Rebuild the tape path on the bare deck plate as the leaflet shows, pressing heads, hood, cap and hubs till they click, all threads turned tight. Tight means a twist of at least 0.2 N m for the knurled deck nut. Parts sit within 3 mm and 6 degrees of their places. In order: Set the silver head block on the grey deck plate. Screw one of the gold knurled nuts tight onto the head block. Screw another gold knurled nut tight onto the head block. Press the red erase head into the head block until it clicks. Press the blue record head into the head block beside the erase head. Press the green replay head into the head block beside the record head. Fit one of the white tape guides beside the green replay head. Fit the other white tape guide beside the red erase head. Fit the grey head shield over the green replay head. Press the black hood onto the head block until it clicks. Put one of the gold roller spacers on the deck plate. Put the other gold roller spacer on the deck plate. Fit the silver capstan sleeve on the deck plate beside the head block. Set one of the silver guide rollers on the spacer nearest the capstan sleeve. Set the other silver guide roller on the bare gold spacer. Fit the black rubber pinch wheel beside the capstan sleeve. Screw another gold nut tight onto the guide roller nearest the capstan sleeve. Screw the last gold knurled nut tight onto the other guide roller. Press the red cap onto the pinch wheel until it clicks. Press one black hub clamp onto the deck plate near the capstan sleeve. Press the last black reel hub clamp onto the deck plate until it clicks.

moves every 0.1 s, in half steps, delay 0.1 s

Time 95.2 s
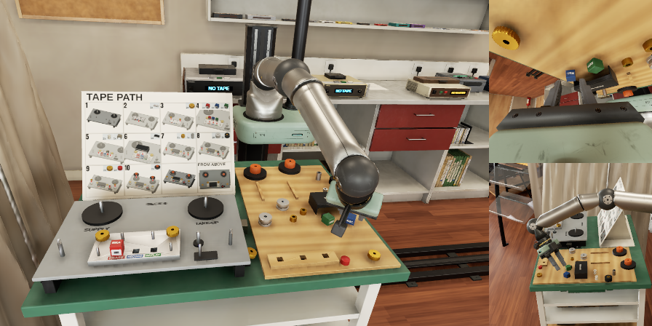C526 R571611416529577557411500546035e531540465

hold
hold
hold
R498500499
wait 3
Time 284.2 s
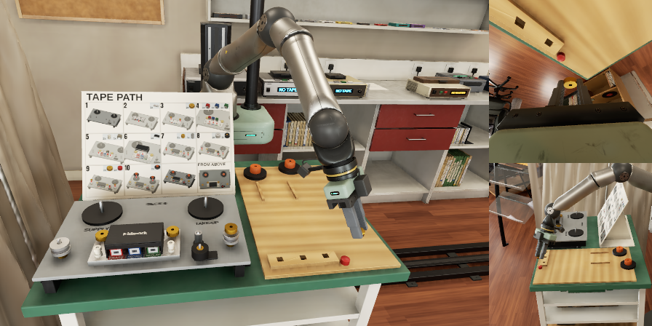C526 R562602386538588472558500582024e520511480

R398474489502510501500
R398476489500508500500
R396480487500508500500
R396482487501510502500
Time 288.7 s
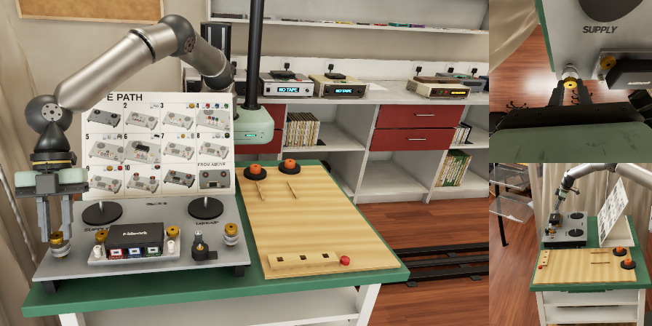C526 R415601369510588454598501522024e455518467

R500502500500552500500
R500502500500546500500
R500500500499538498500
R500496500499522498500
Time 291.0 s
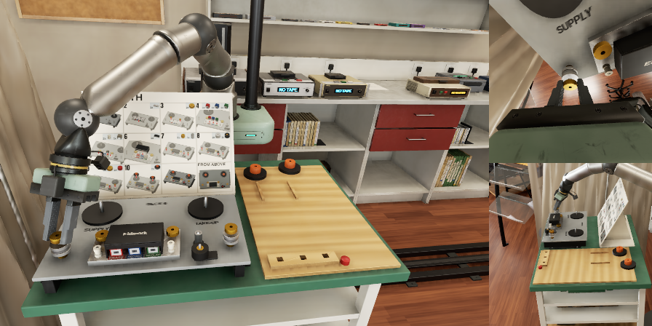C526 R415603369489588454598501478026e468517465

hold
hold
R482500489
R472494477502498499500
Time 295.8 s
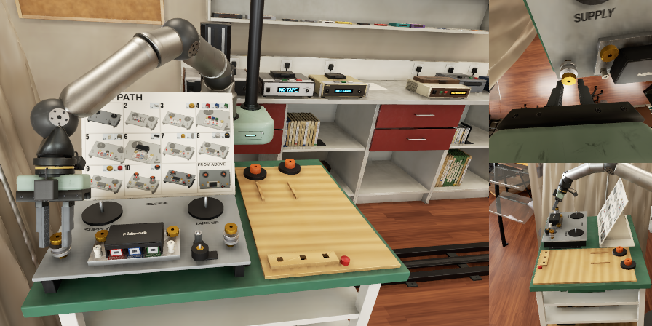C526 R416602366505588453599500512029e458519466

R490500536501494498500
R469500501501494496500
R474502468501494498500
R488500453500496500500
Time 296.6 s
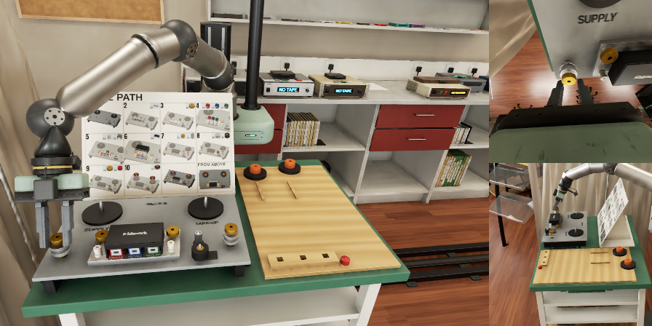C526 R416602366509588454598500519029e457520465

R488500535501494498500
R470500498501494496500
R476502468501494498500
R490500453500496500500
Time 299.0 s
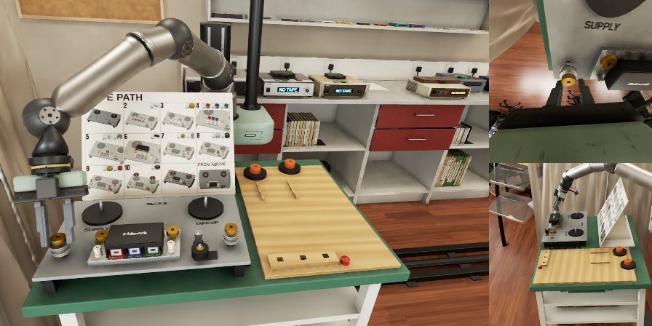C526 R416602369514588455594502533030e453517468

R469498501503494497500
R480500466
R498500451500498500500
R520500469
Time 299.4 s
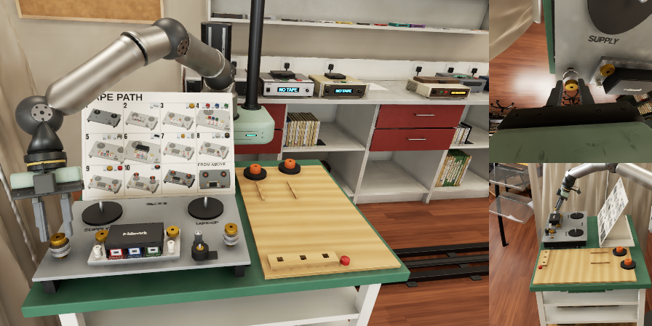C526 R415602369519588457593499538030e450522466

R534502501497500503500
R522500531497498503500e527450513
R500500550499496498500e509458516
R478502538503494497500
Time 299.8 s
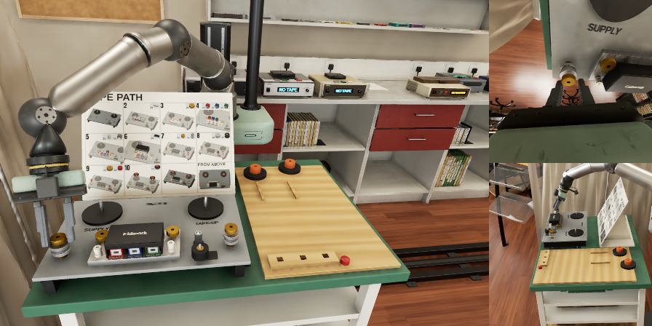C526 R417602367517588455592502539030e452520467

R468500505503494497500
R489500484
R511498480500498500500
R514500483
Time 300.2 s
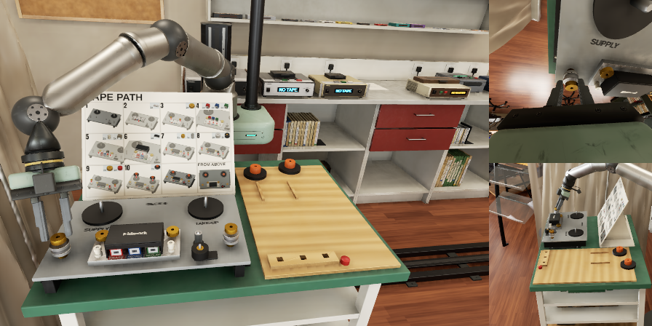C526 R414602371521588458590499543028e449522467

hold
hold
R500498500500500500474
hold
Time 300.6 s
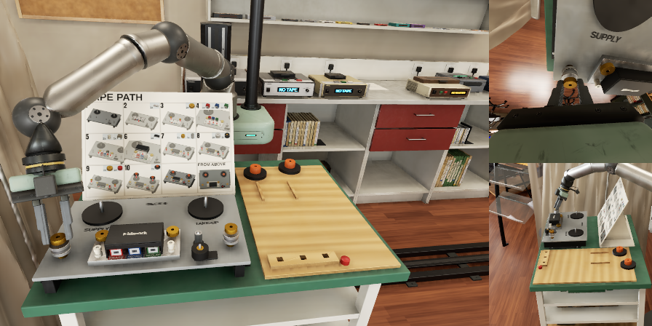C526 R416602369521588458590500543025e450523466

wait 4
R500498500500502500500
R500498500500512500500
R500498500500526500500
R500498500500538500500
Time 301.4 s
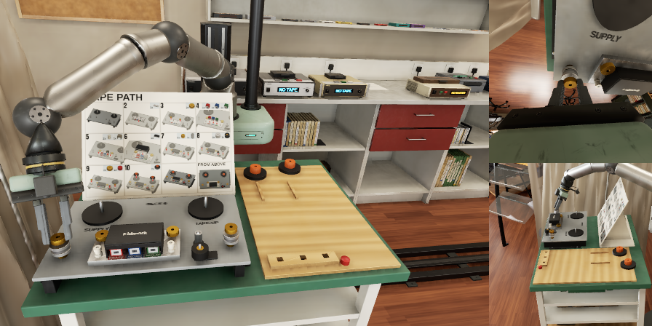C526 R416602369519588457591500541025e451522466

R498498501500544500500
R498500501500544500500
R498500501502544499500
R498500501501540498500
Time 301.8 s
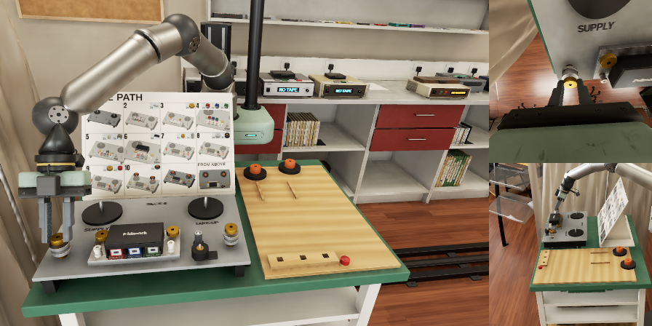C526 R415602368505588453599500512025e459517466

R500498500500532500500
R501498502500518500500
hold
R501498502499504498500
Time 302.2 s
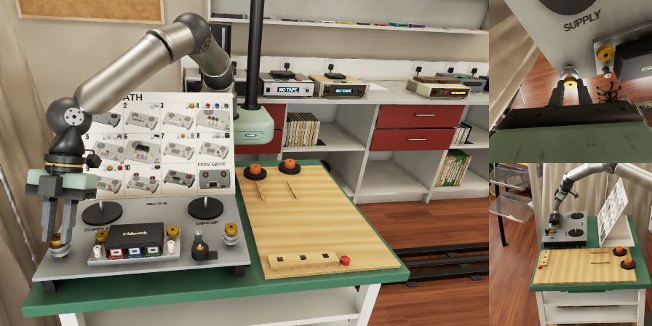C526 R415602368495588453600500490025e465517465

hold
R501500502500504500510
R501500502500502500508
hold
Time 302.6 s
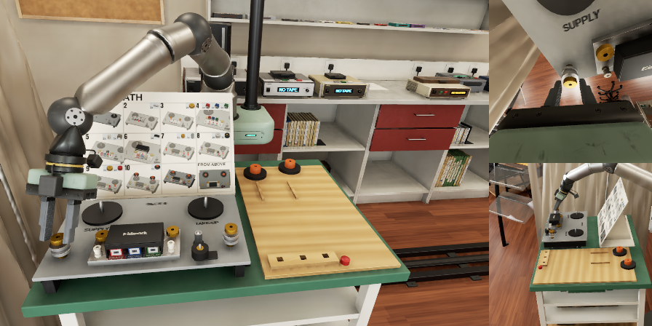C526 R415602369495588453599500489033e465517465

R500500500
hold
hold
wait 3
R499484502
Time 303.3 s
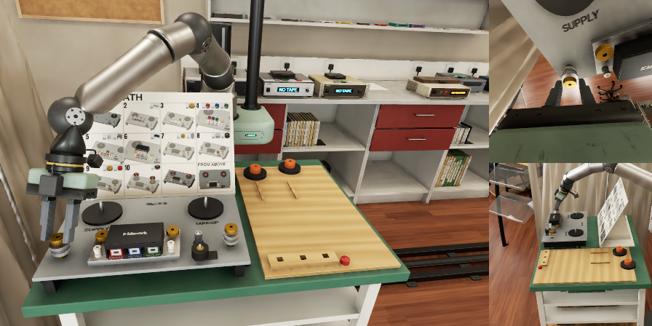C526 R415602369495588453599500489032e465517466

R502466506
R517454509502498499500
R536456510502492501500
R566472512505486503500
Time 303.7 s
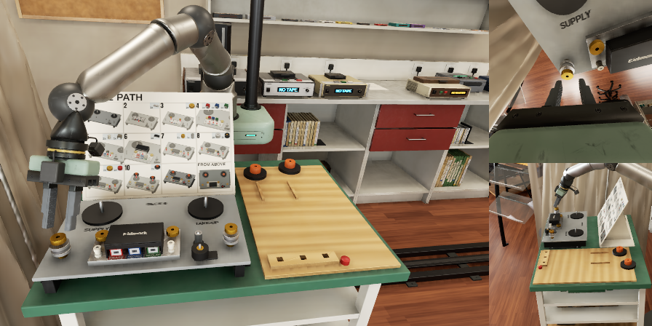C526 R418594370496589454600500491032e467513467

R591490512507480502500
R605500510507478504500
R605500510507478502500
R605502510507476502500
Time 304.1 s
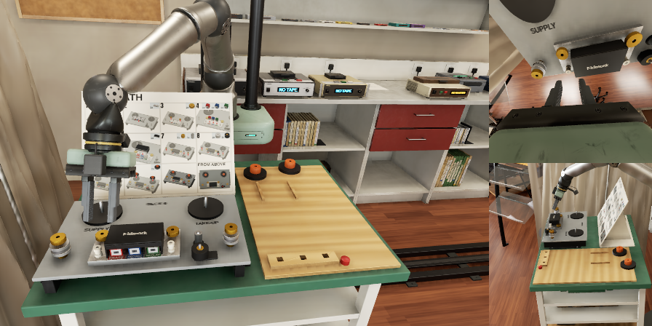C526 R438592373500591458600503506032e477506471

R605502510507476502500
R605500510505476503500
R605500510504476501500
R603500511506478500500
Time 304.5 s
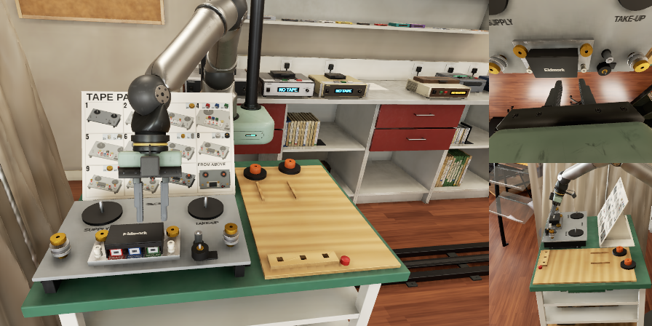C526 R462592375506592462597504524032e487502474

R605502510506478500500
R606500512504476501500
R603500511502476501500
R605502510502476501500
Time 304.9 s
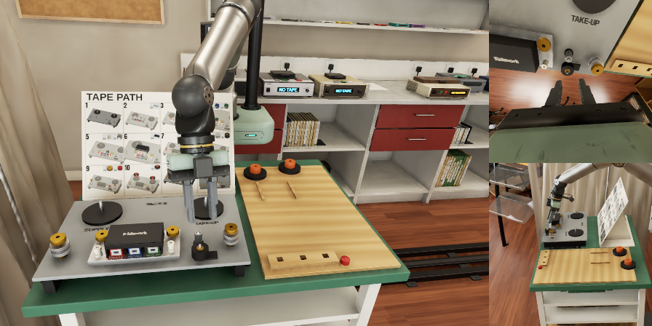C526 R485592378512594467591503542032e496500477

R605504510504476499500
R605508510504476499500
R603510511502476499500
R605514510502476499500
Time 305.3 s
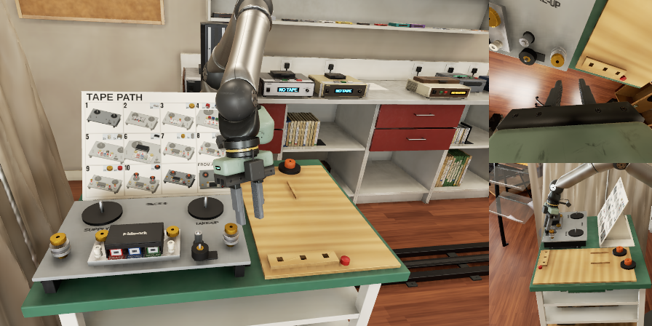C526 R509594380517594472582502558032e503501479

R602520511502476499500
R601526510501476498500
R601528510499478498500
R599534510499478498500
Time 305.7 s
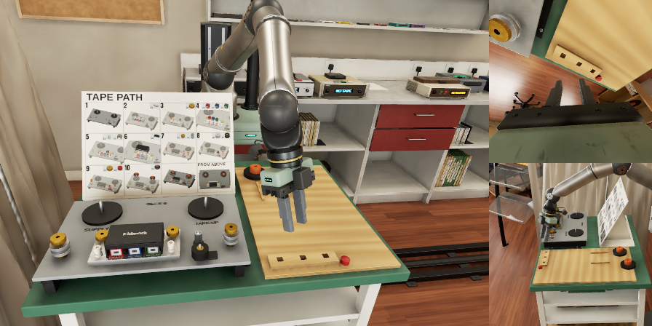C526 R532598382523594477569501572032e511505479

R599538510501478498500
R590542507501480498500
R578544504499484498500
R554542500499490498500
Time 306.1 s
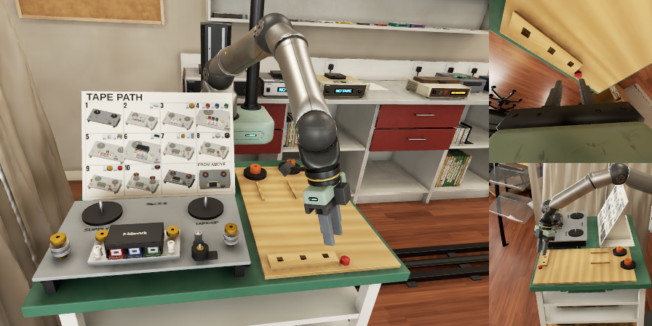C526 R553607384527594481557500582032e518514477

R528536496499496498500
R510520497499498498500
R502506499
hold
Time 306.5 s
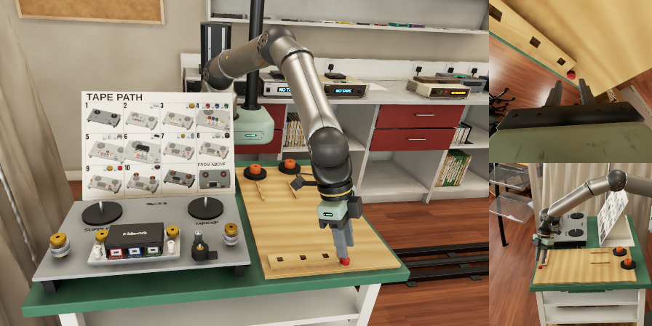C526 R559613384529594482554500584032e520522474

hold
R502514501
R506528500498500501500
R508532498
R507528496
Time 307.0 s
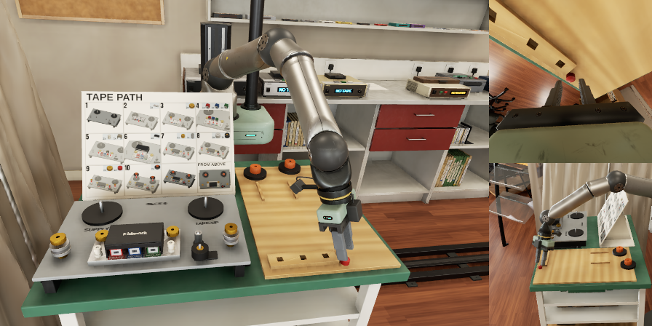C526 R559617384529594481554500584032e521523474

R503518497
hold
hold
hold
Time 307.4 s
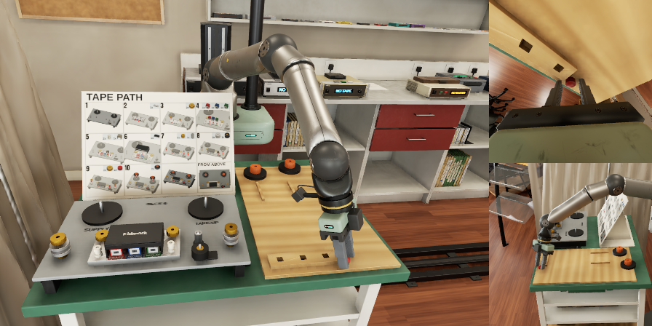C526 R560620383529594481554500584032e521526473

R500500500500500500477
hold
hold
hold
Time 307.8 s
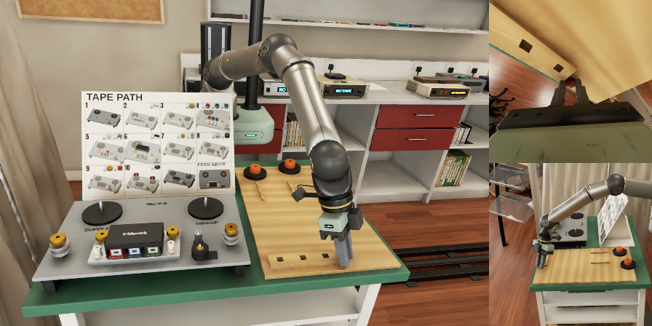C526 R560620383529594481554500584019e521526473

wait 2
R500484500
R500466500
R500456500
R496450499e503478512
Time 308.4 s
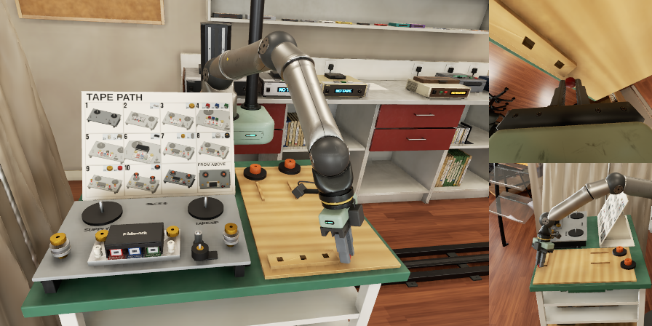C526 R560617383529594481554500584019e521524474

R480444497e495470512
R463438494500502500500
R439440491
R426444491502502499500
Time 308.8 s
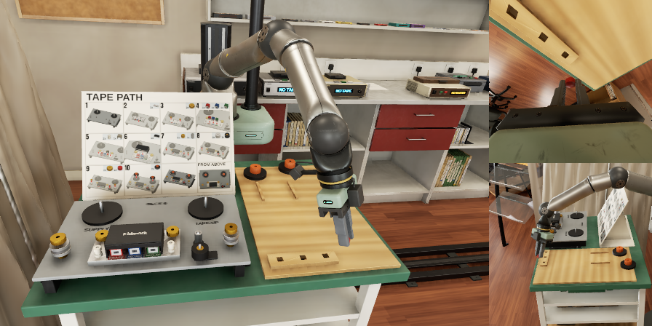C526 R556604383529594481555501584019e519517476

R417450489502504499500
R413460488
R409472488500502500500
R404482487501504502500
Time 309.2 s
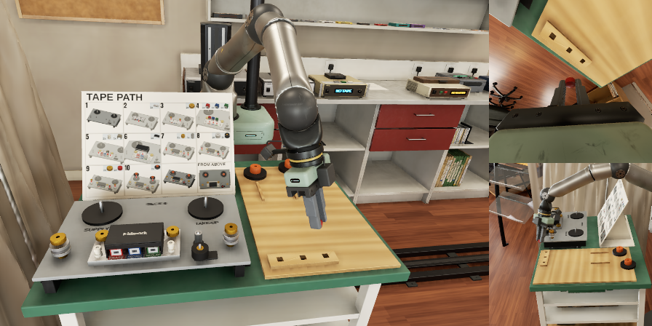C526 R538593380529594481556500583019e510509477

R402492487501504502500
R402500487500504500500
R402502487500504500500
R404504487500504500500
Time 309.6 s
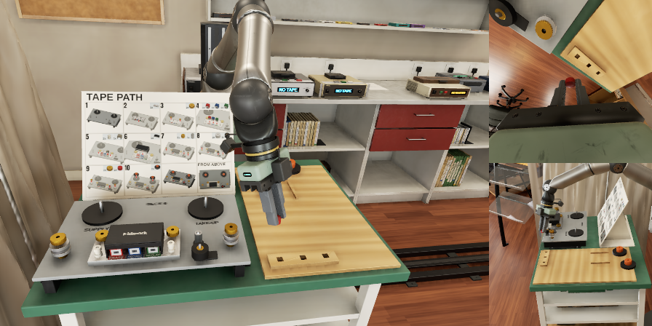C526 R516591377528594480559500581019e500506475

R404510487500504500500
R404516487500504500500
R411522487500504500500
R422530490
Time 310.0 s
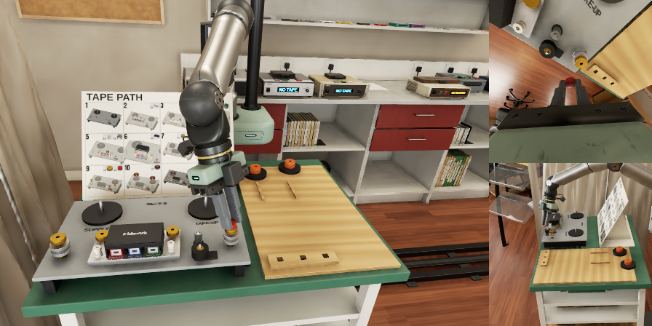C526 R495593375527594479561500579019e490507471

R450534494
R478532496
R494520500
hold
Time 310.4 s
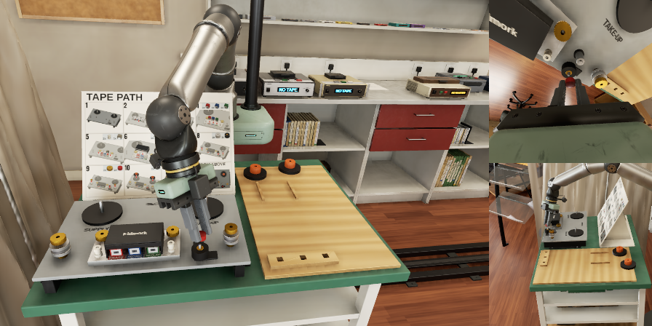C526 R483600373527594479562500579019e484512468

R500498500500502500500
hold
hold
hold
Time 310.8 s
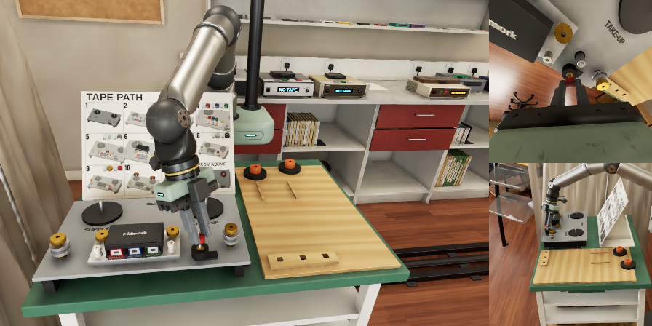C526 R482601373527594479562500578019e484512468

R499504498
R501508498
R501512498
R500512500
R498512501
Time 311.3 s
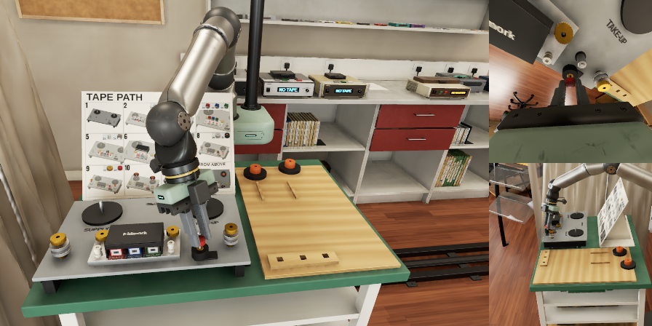C526 R483602373527594479562500578019e484513467

R500510500
R500512500
hold
hold
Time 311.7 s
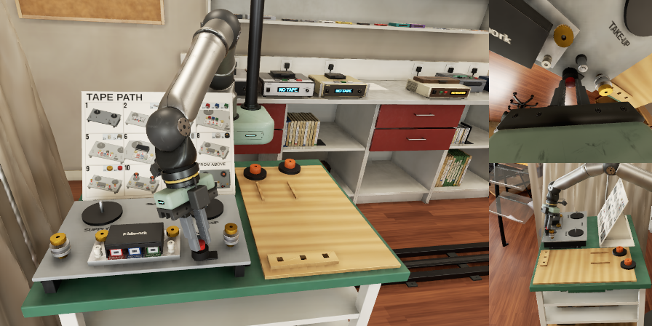C526 R482604373527594479562500578019e483514467

R500508500
R500512500
R500516500
R500518500
hold
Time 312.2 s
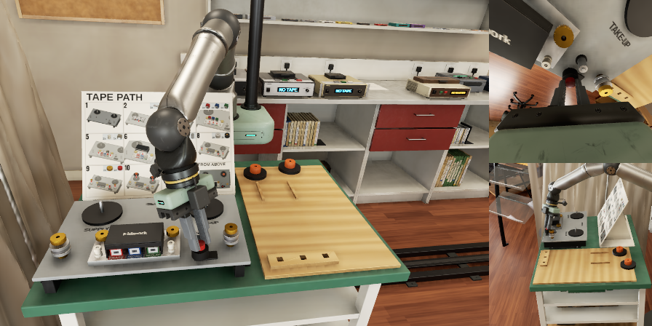C526 R482605373527594478562500578019e483514466

hold
R502506499
R502498499
R502496499
hold
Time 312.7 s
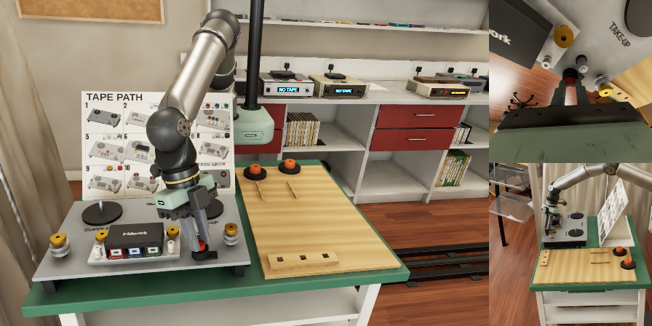C526 R482605373527594479562500578019e483514467

hold
R500500500
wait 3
R500500500500500500510
R500500500500500500507
hold
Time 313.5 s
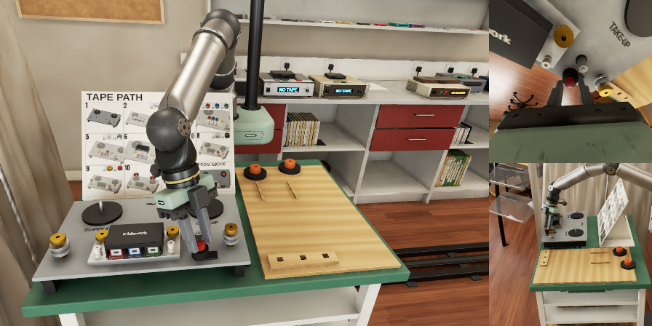C526 R482605373527594479562500578029e483514467

hold
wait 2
R499480502500500500521
R499460504
R505452515501498502500
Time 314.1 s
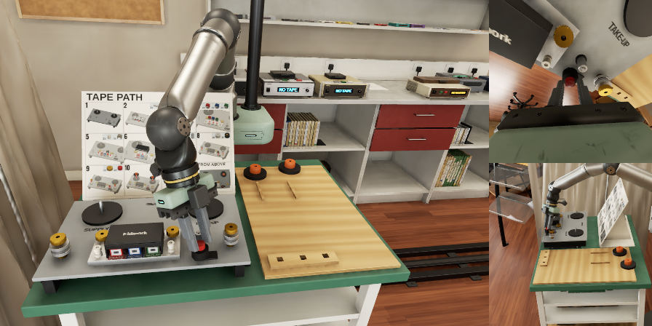C526 R482603373527594479562500578034e483513467

R512456534
R528470560503498503500
R540488584504498507500
R548500592504498507500
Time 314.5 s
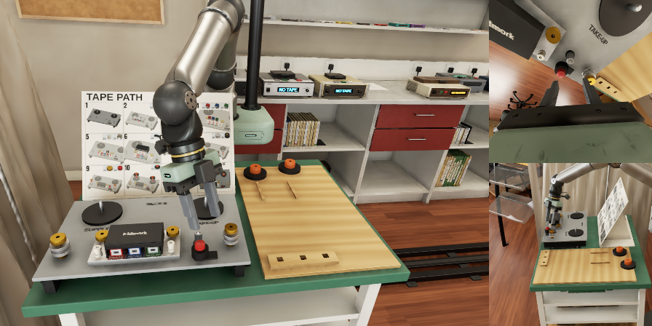C526 R485594381525595480561500579047e487502474

R549502594506498507500
R547502595506498507500
R549502594506498507500
R549500594507498508500
